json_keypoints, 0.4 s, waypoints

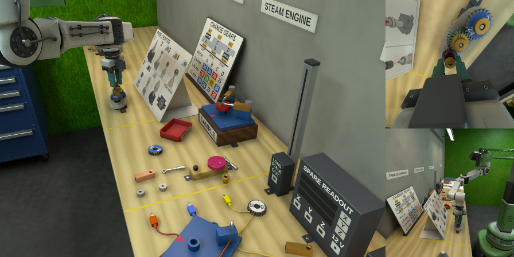R 603 586 80, 0 0 -100, -80 -60 0, 30. Base. Camera 477 -788 683, 29 79 -54, 94 -34 0
{"arm": {"points": [603.2, 586.7, 199.7, 623.2, 601.2, 79.6, 583.4, 571.2, 79.7]}, "base": [0.0, 0.0, 0.000]}

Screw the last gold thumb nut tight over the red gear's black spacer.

{"arm": {"points": [602.7, 585.8, 200.1, 603.1, 610.3, 80.1, 603.0, 560.6, 80.2]}}
